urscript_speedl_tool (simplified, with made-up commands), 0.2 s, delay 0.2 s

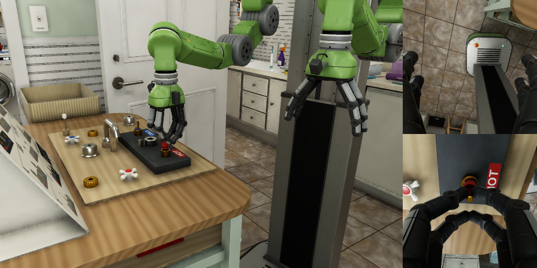R -87 310 832, 1 100 0, 79 -1 62, 2, tips 18 -9 146, 18 10 146, -18 4 146, -18 -7 145. L 265 207 671, 0 100 0, -73 0 68, 126, tips 18 74 147, 18 -74 147, -18 -74 147, -18 74 147. Base. Camera 406, 0 34 94, 100 -1 0

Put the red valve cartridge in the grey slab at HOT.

right: speedl(in_tool([0.000, 0.002, 0.022, 0.03, 0.02, 0.00]), a=5)
right: rq_move(255)
right: set_thumb([0.000, 0.000, 0.000])
right: set_index([0.000, 0.000, 0.000])
right: set_middle([0.000, 0.000, 0.000])
right: set_ring([0.000, 0.000, 0.000])
left: speedl(in_tool([-0.002, 0.000, -0.001, 0.00, 0.00, 0.00]), a=5)
left: rq_move(0)
left: set_thumb([0.000, 0.000, 0.000])
left: set_index([0.000, 0.000, 0.000])
left: set_middle([0.000, 0.000, 0.000])
left: set_ring([0.000, 0.000, 0.000])
set_base([0.000, 0.000, 0.00])
